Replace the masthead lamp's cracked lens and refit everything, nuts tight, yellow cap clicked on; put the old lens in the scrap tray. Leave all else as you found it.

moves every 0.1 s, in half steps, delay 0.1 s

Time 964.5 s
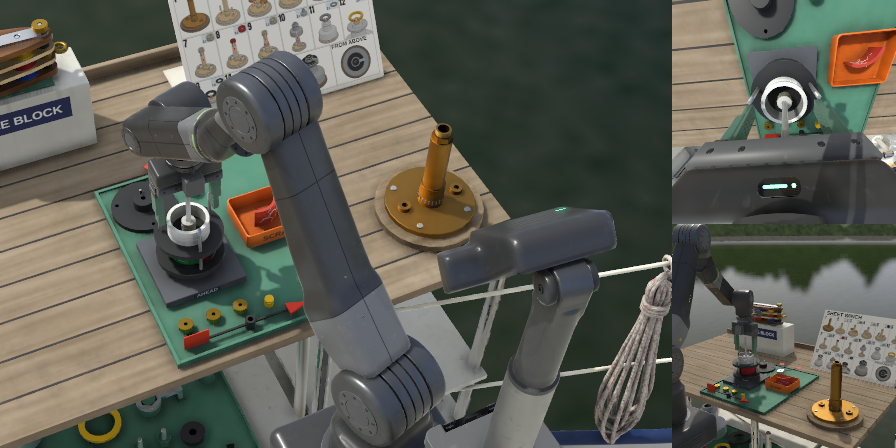C549 R468853559500600500589500545085e504734498

R503414499
R500426500500500500467
R493462510
R482502524
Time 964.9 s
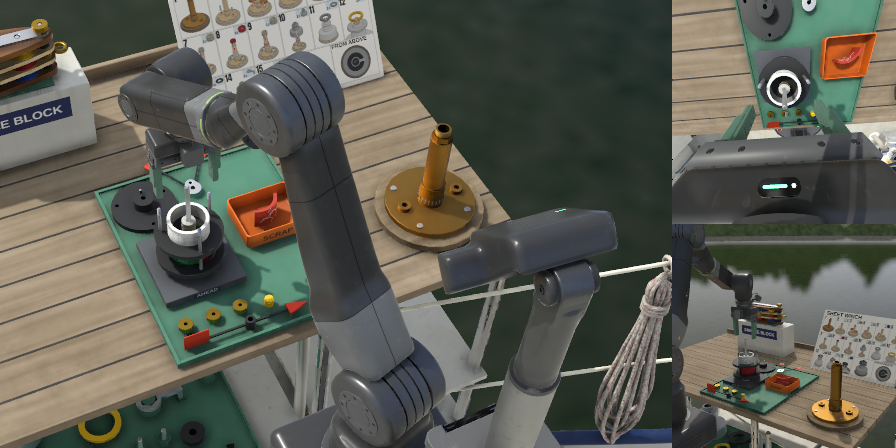C549 R467839560500600500589500545073e509730493

R470538542
R459560555
R455574561
R453580565
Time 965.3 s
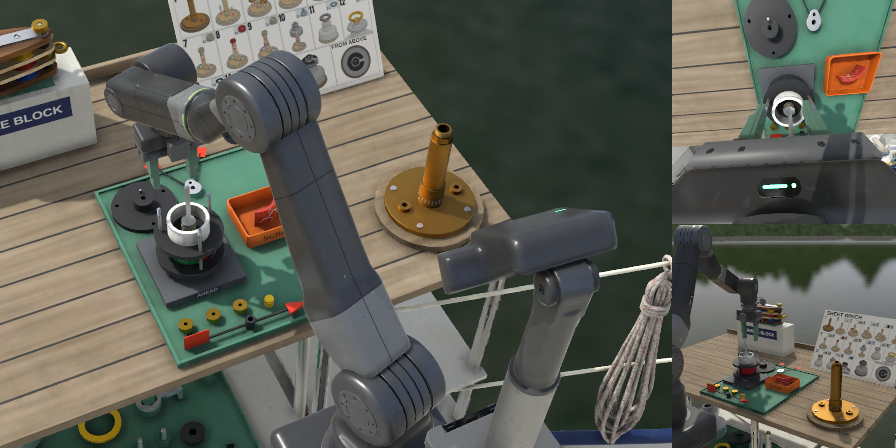C549 R458852573500600500589500545052e499740505

R453582565
R452580562502498501500
R456576560
R461570553
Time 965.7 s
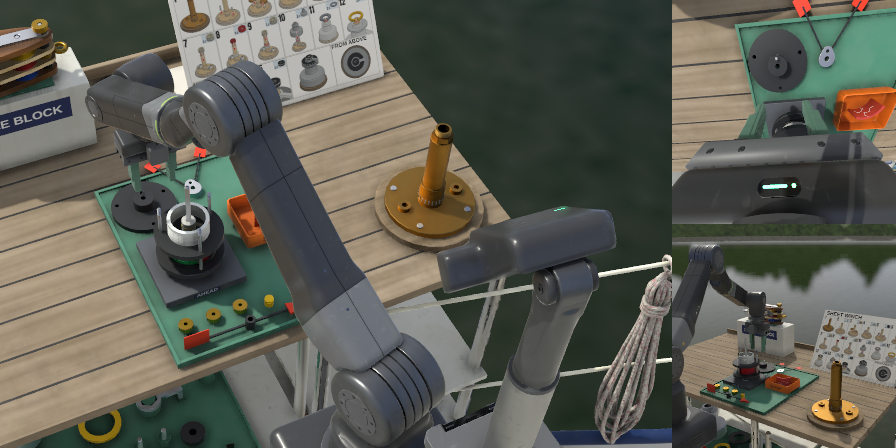C549 R449868585501600500589500546052e488758518

R472552539
R482530524
R493510510
R501502503
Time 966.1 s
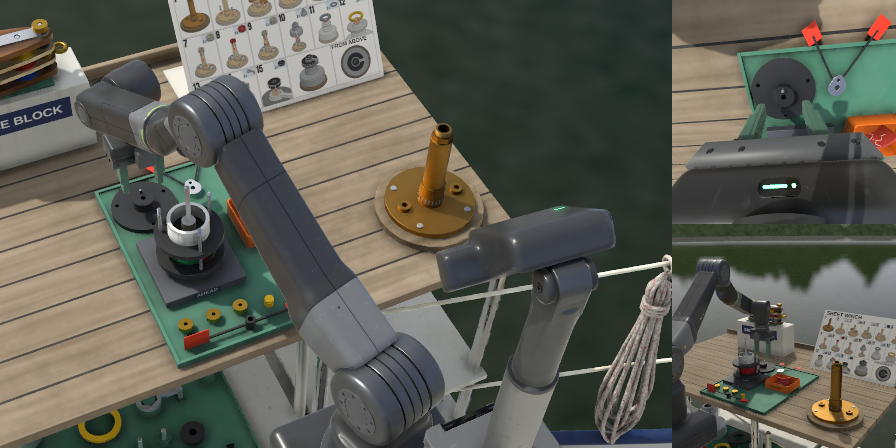C549 R445876591500600500589500546052e484768523

hold
hold
R501514498
R501532498
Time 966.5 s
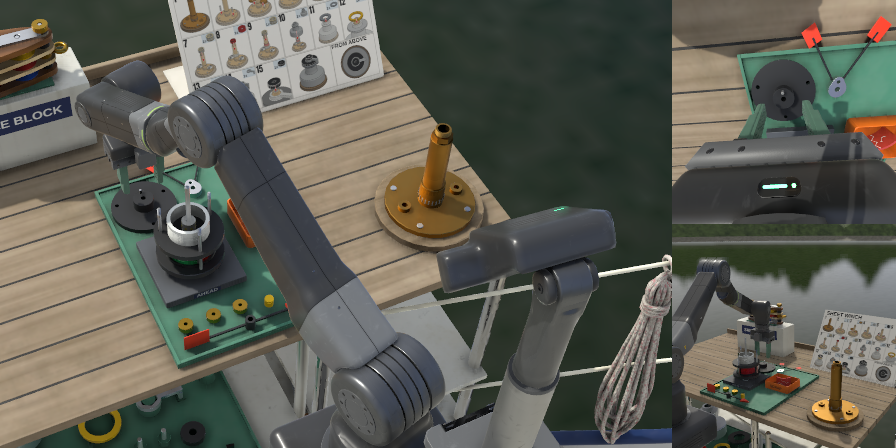C549 R445878591500600500589500546052e484768523

R501548498
R500552500
R501540498
R501524498
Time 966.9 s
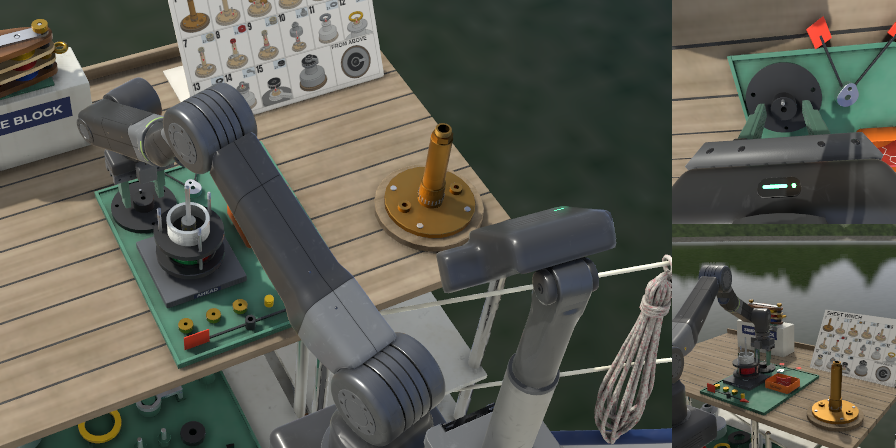C549 R444887591500600500589500546052e482774525

hold
R503502499
hold
R503498499500500500460
R501498498500500500460
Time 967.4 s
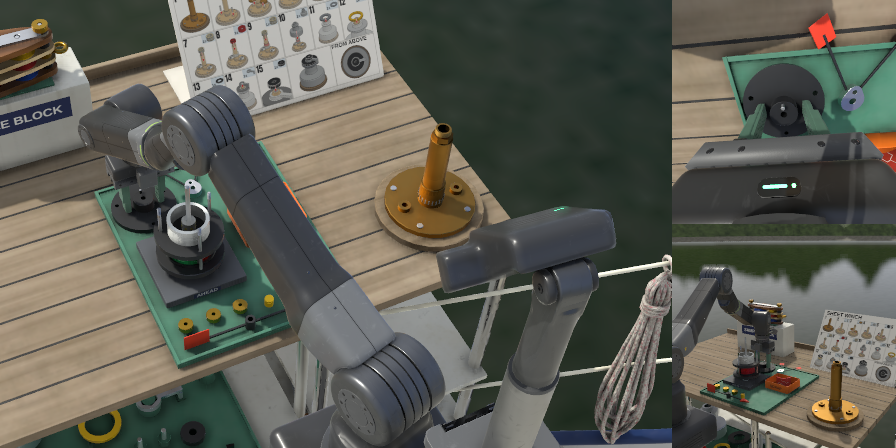C549 R445889591500600500589500546052e482775526

R501498498500500500460
hold
R503498499500500500463
hold
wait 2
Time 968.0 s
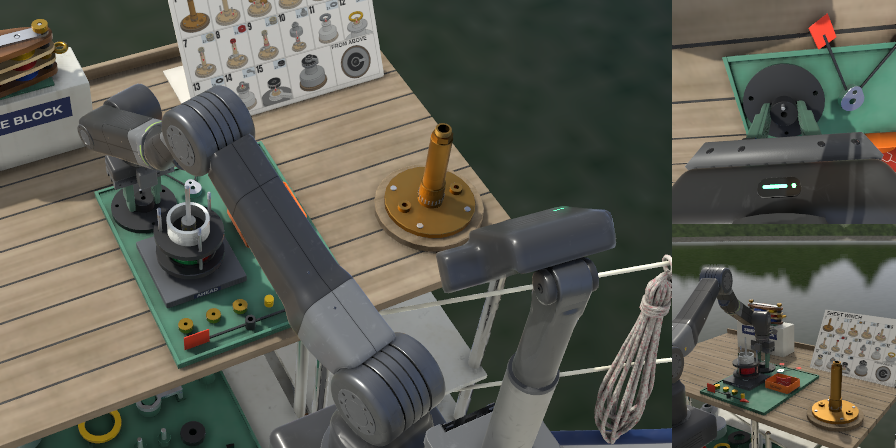C549 R445889591500600500589500546037e482775526

R501498498
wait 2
R501484498
R501464498
R505426496500504500500
R507392493500508500500
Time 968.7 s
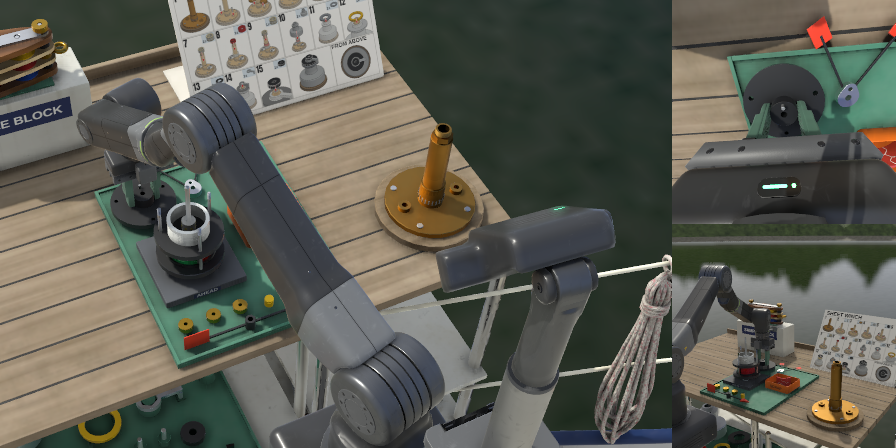C549 R445881591500600500589500545037e483770524

R512370486500512500500
R517366478500514500500
R526370467500516500500
R534374455500518500500
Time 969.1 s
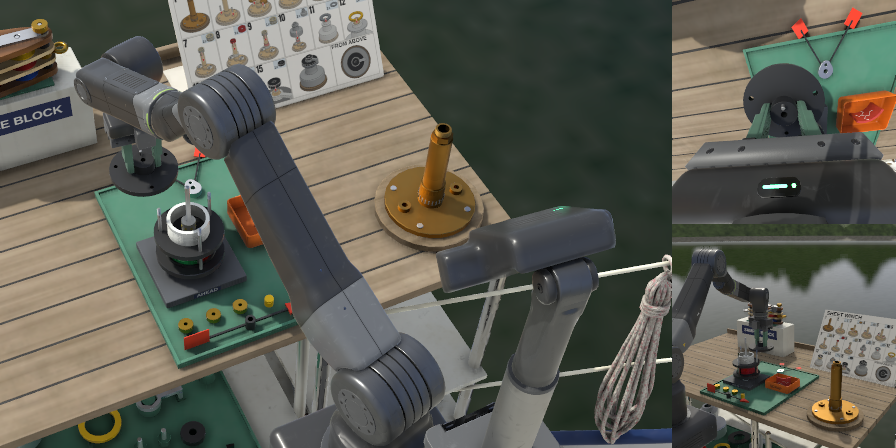C549 R448854586500600500593500536037e491753515

R545384441500518500500
R554396428500518500500
R566420414499516502500
R570448407497514501500
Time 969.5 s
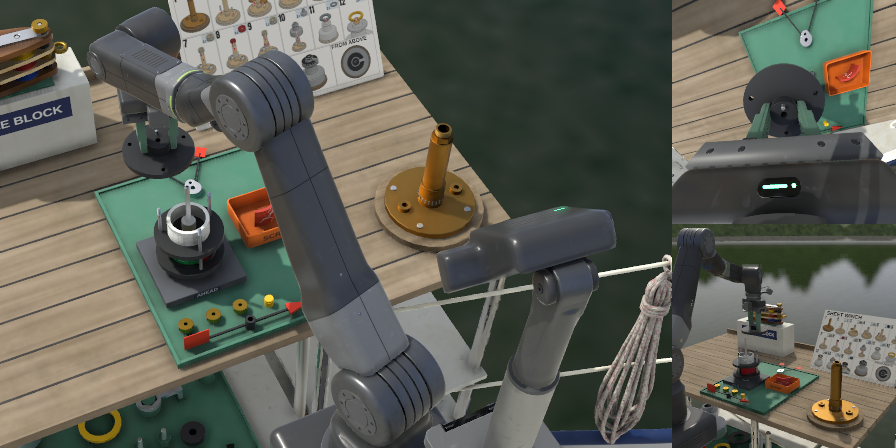C549 R459832572499600501597500523037e504735499

R561494421498510499500
R542530444498508499500
R521538471
R508524491500498500500
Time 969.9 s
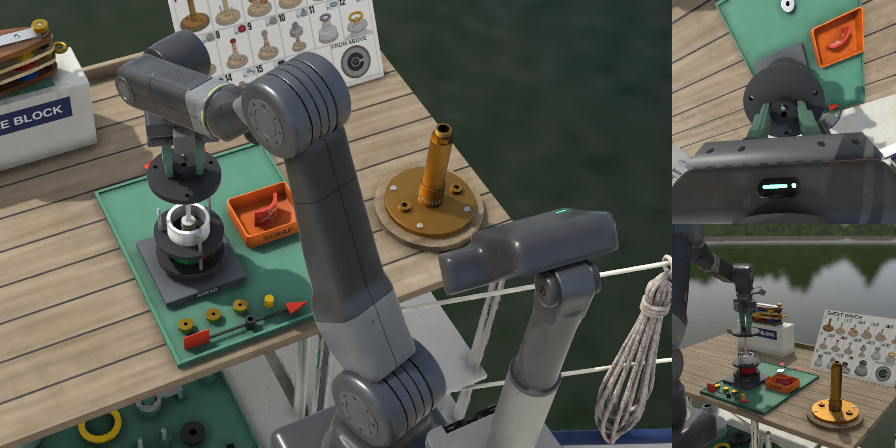C549 R468835559500600500599500517037e511729492

R502514497500484500500
R501510498500468500500
R501508498500462500500
R503508499500464500500
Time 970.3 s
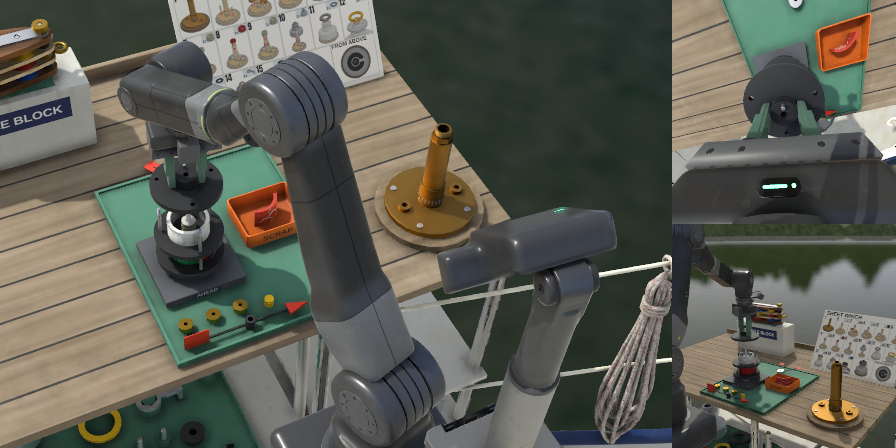C549 R468838559500600500593500536037e510729493

R503504499500476500500
hold
hold
R501510498
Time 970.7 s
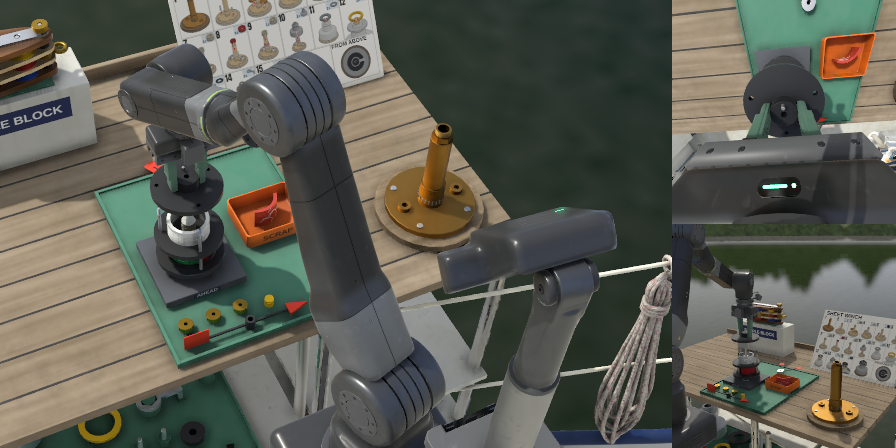C549 R469839559500600500589500545037e510730493

R501524498
R501540498
R501546498502500501500
R501538498
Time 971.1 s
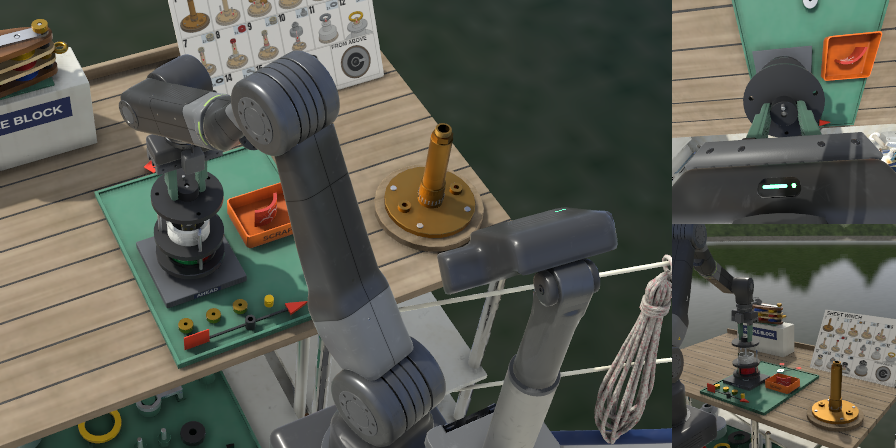C549 R469847559500600500589500545037e507732496

R501526498
R503518499
R503512499
R501506498
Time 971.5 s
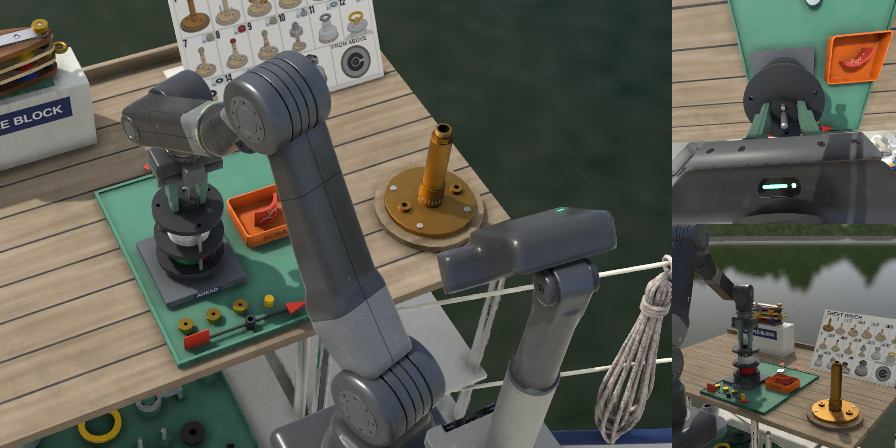C549 R469852559500600500589500545037e505734498

hold
hold
hold
R503508499
R503520499
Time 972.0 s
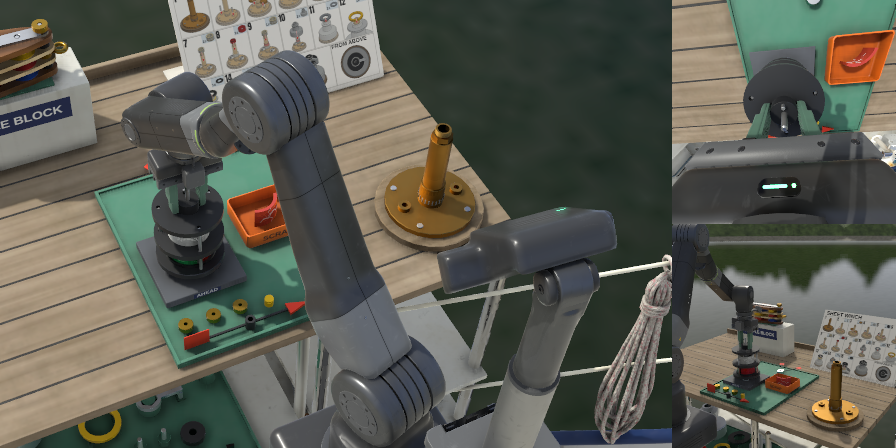C549 R469853559500600500589500545037e505734498

R501522498
R501514498
R501506498
hold
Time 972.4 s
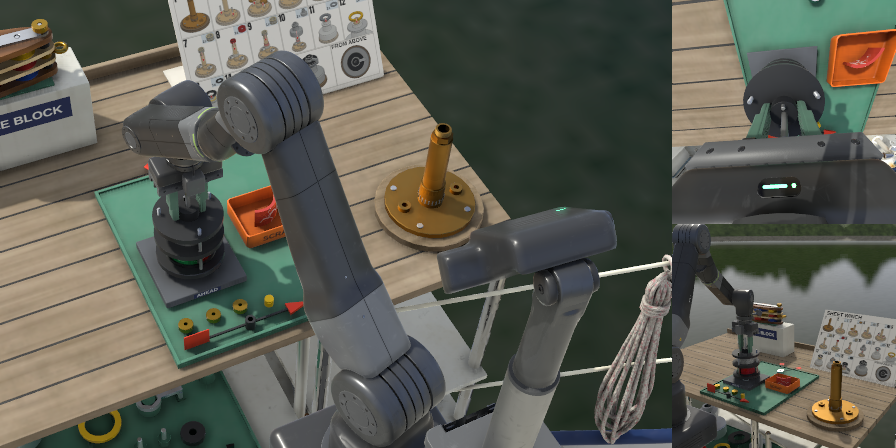C549 R469857559500600500589500545037e503736500

hold
R502500497500500500515
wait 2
R503500499
hold
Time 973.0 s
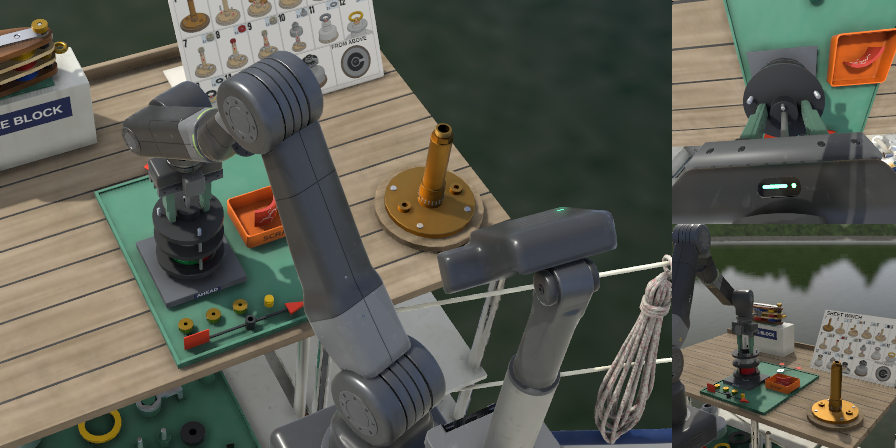C549 R469857559500600500589500545052e503736500

hold
R501492498
R501478498
R501456498
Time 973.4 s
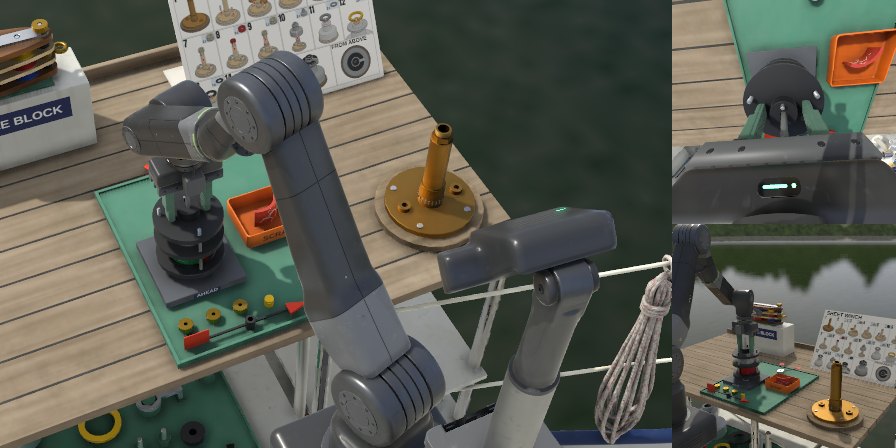C549 R469854559500600500589500545052e504735499

R501436498
R501428498
R503430499
R503450488500500500481
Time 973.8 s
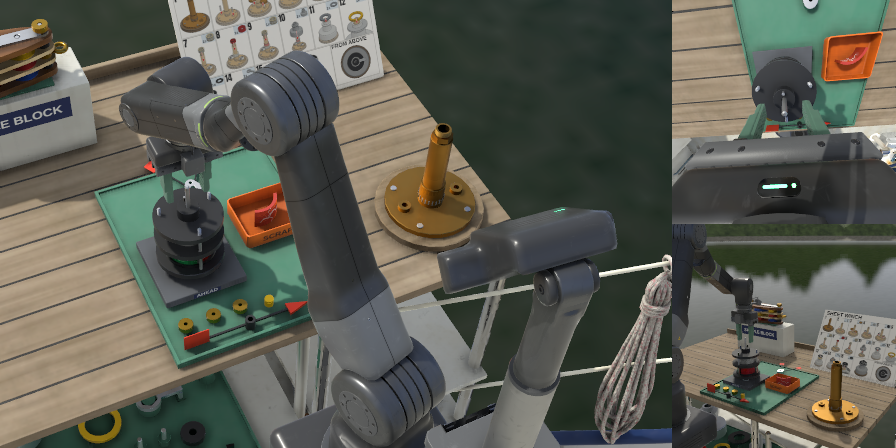C549 R469841559500600500589500545052e509730494

R501478469
R501512443
R502542420
R504566410
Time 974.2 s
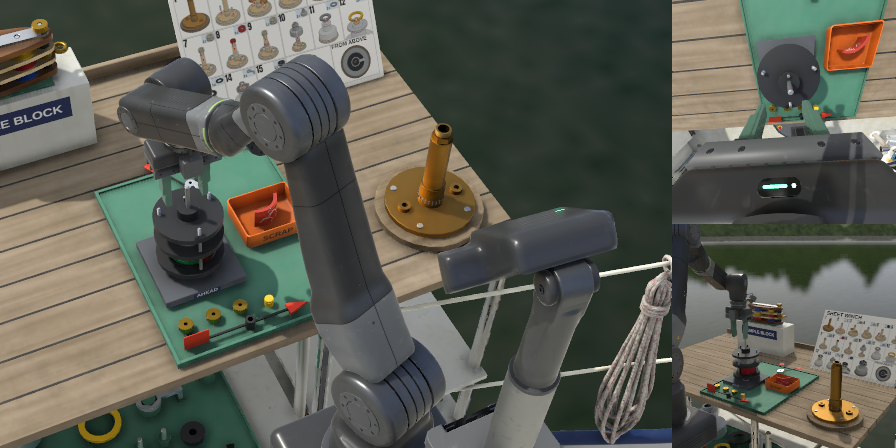C549 R469843548500600500589500545033e510727487

R504580410
R504590417
R503598426
R502602442
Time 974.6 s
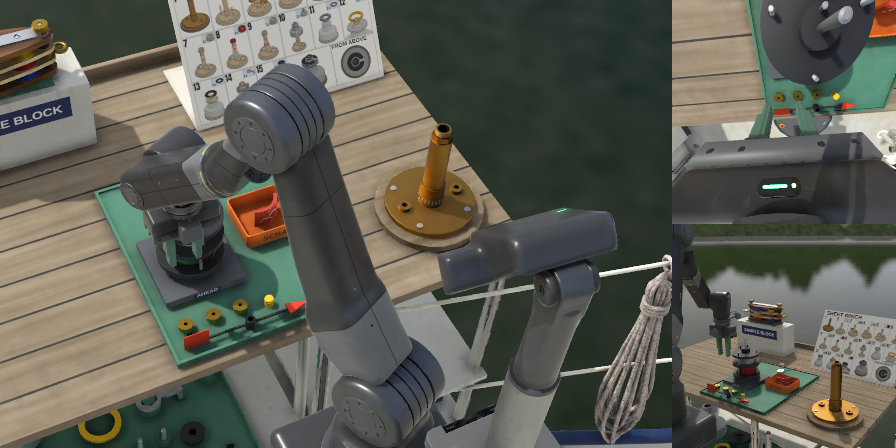C549 R469865529500600500589500545033e503730485

R501602458
R502588475
R503562488
R503532495
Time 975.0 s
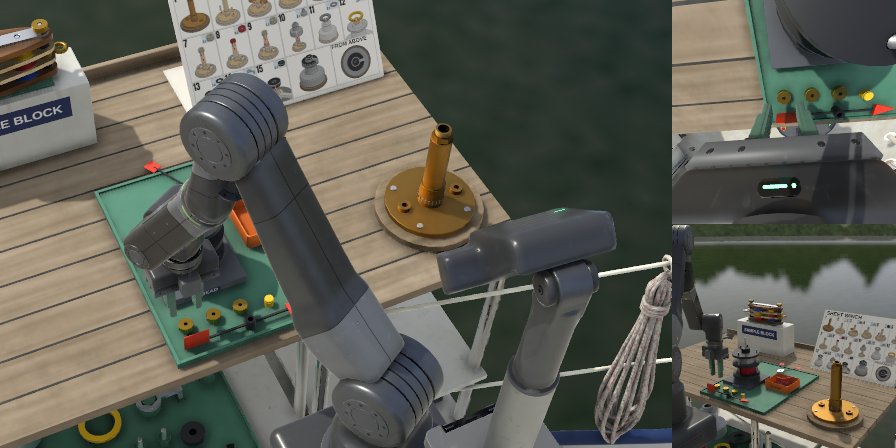C549 R469881524500600500589500545033e491738490

hold
R503500499
hold
hold
R501510498
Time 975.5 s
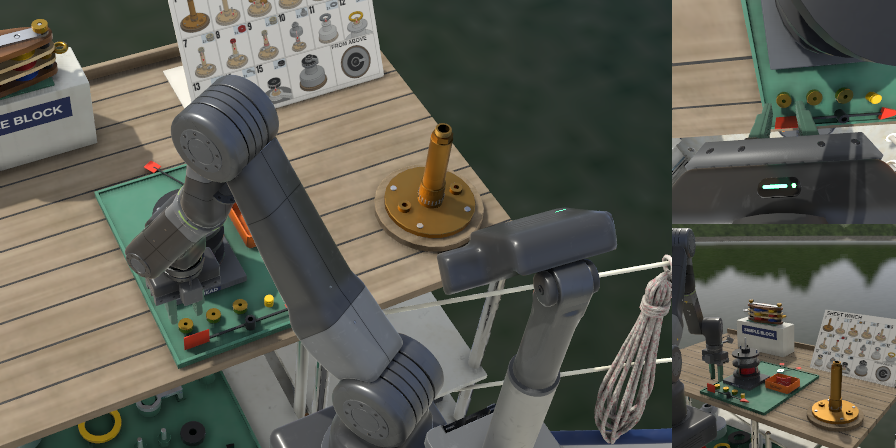C549 R469882524500600500589500545033e490739491

R501522498
R500532500
R502536501
R503530499
